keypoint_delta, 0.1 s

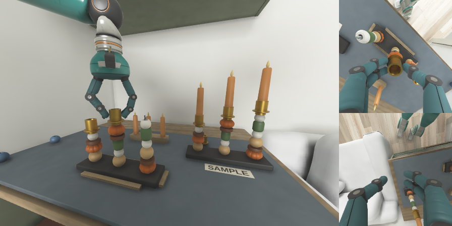R 254 -47 56, 1 100 0, -91 1 42, 34, tips 0 -26 146, 12 25 147, -12 25 147. L -148 57 302, -1 100 -1, -92 -1 -39, 29, tips 0 23 145, 12 -24 146, -12 -22 145. Base. Head 46 11. Camera 247, 0 19 98, 100 0 0

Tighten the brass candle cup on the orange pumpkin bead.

R500500500496500502504500498t500501500i500500500m500500500 L500500500503500485497500513t500501500i500500500m500499500
